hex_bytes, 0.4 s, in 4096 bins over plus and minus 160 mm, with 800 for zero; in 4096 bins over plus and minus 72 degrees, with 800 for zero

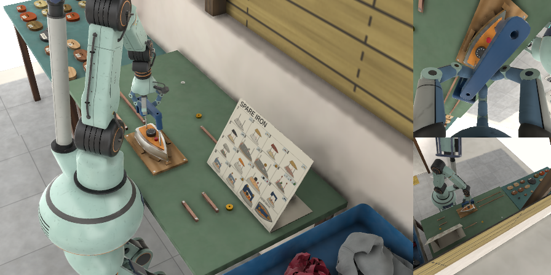R -225 1067 1480, 0 100 2, -85 1 -52, 30, tips 0 -26 132, 17 12 131, -18 12 132. Base. Camera 1246, 0 63 78, 100 0 0

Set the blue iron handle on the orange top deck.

8097FC86E800800800E6080080080080D7FB8087FB7F27FD800800800
